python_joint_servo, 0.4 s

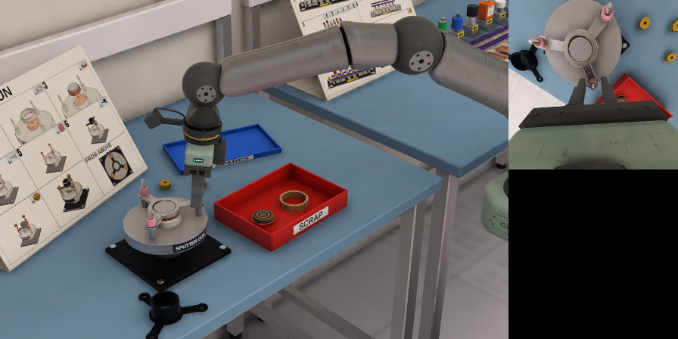R joints 24 53 -15 52 12 71 8, 642 -366 979, 7 -7 -99, -70 -71 0, 29. Torso joints 494. Base. Camera 1445 669 1810, -58 -63 -51, -73 68 -2
arm.servo_j([0.423, 0.921, -0.270, 0.899, 0.204, 1.240, 0.142])
arm.gripper.move(0.029)
torso.move(0.494)
base.move(0.000, 0.000, 0.000)

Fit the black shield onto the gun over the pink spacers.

arm.servo_j([0.424, 0.915, -0.271, 0.880, 0.202, 1.264, 0.144])
